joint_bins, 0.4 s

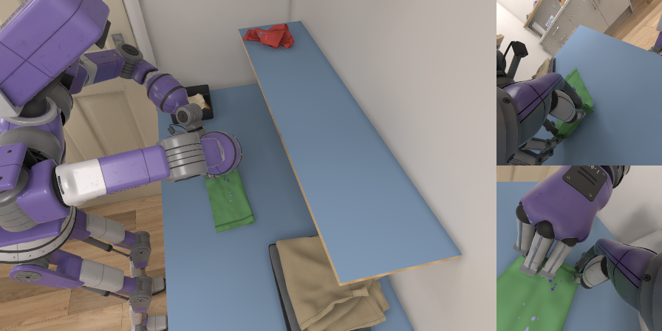R joints 114 -5 -141 67 -6 11 93, 509 134 802, 18 2 -98, 0 100 2, 2, tips 19 44 122, 23 59 126, 4 65 125, -13 68 122. L joints 76 57 -86 107 -93 33 124, 418 125 801, 21 -5 -98, -2 100 -5, 4, tips 16 -42 124, 20 -57 124, 4 -65 125, -12 -68 122. Torso joints 451. Base. Camera 416 -625 1700, 13 64 -76, 97 -23 -3

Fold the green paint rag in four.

131 137 136 137 95 129 153 0 128 128 128 128 128 128 128 128 128 128 128 128 110 125 157 134 112 144 140 0 128 128 128 128 128 128 128 128 128 128 128 128 129 128 128 128
